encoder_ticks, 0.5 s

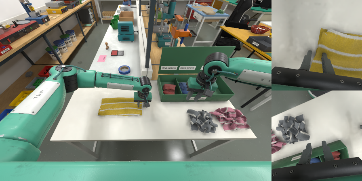R joints 104 65 -106 126 -87 84 -110, 460 -297 194, 0 0 -100, 17 99 0, 29. L joints 80 10 -105 89 79 -76 83, 534 -41 14, 0 4 -100, -1 100 4, 28. Torso joints 692. Base. Head 0 49. Camera 133 -2 630, 66 0 -75, 0 -100 0
3228,2787,847,3479,1054,3002,794,29,2962,2161,857,3065,2952,1183,2989,28,692,0,0,2048,2047,2601

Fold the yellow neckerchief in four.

3229,2787,848,3479,1054,3002,794,29,2960,2168,857,3070,2950,1187,2987,22,692,0,0,2048,2047,2601
